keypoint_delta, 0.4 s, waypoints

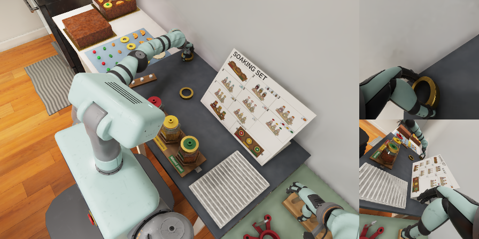R 360 692 146, 0 100 0, -9 0 100, 67, tips 13 0 104, 20 79 106, 6 79 106. L 65 889 1001, 0 100 0, -57 0 -82, 63, tips 13 -2 105, 20 -78 106, 5 -78 105. Base. Camera 1745, 2 84 54, 100 -2 0

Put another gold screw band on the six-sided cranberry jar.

R500500500500500496500500505t500500500i500500500m500501500 L500478500509501513492501488t501477499i499512500m500513498 B500500500
